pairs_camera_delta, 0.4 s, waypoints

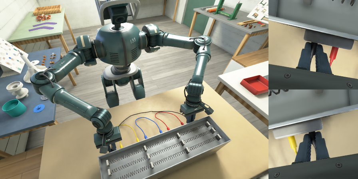R -103 289 605, 12 84 53, -94 26 -21, 12. L 305 174 695, 12 84 52, -94 26 -21, 11. Base. Camera 696, -3 -69 -73

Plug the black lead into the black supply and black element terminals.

R: position x=+0 y=-1 z=+0 grip=+15 | L: position x=+0 y=-1 z=+0 grip=+11
